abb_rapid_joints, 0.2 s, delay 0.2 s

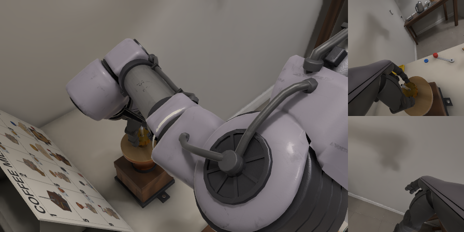R joints -43 117 121 20 -28 99, 487 -386 1169, 0 0 -100, 100 0 0, 96, tips 15 -12 123, 26 105 124, 5 106 125, -16 106 122, -40 102 103. L joints -18 49 100 77 -55 -58, 353 429 935, 0 1 -100, -61 79 1, 19, tips 16 -22 124, 22 -69 126, 5 -45 63, -12 -43 56, -28 -40 51. Torso joints 725. Base. Camera -80 621 1455, 60 -38 -70, -52 -85 2
T_ROB_R: MoveAbsJ [-42.6,116.9,121.1,20.3,-27.8,99.1], vmax, fine, tool0;
T_ROB_R: g_MoveTo 96.0;
T_ROB_R: Set_thumb [15.0,-12.0,123.1];
T_ROB_R: Set_index [25.9,105.4,124.4];
T_ROB_R: Set_middle [5.0,106.3,125.3];
T_ROB_R: Set_ring [-16.1,106.2,121.7];
T_ROB_R: Set_little [-39.7,102.0,103.2];
T_ROB_L: MoveAbsJ [-17.6,48.6,99.8,77.2,-55.1,-57.5], vmax, fine, tool0;
T_ROB_L: g_MoveTo 19.4;
T_ROB_L: Set_thumb [15.5,-22.3,124.2];
T_ROB_L: Set_index [22.4,-68.8,125.5];
T_ROB_L: Set_middle [5.0,-44.6,63.2];
T_ROB_L: Set_ring [-11.8,-43.2,55.9];
T_ROB_L: Set_little [-27.7,-39.8,51.4];
Set_torso [724.9];
Set_base [0.0,0.0,0.0];

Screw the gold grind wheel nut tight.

T_ROB_R: MoveAbsJ [-42.5,116.8,121.1,20.3,-27.8,99.0], vmax, fine, tool0;
T_ROB_L: MoveAbsJ [-6.9,44.6,91.5,80.8,-76.6,-81.5], vmax, fine, tool0;
T_ROB_L: g_MoveTo 4.7;
T_ROB_L: Set_thumb [18.8,-52.9,113.9];
T_ROB_L: Set_index [20.5,-38.4,113.4];
T_ROB_L: Set_middle [5.0,-44.7,63.2];
T_ROB_L: Set_ring [-11.7,-42.8,55.8];
T_ROB_L: Set_little [-27.2,-39.0,51.9];
Set_base [0.1,0.1,0.0];
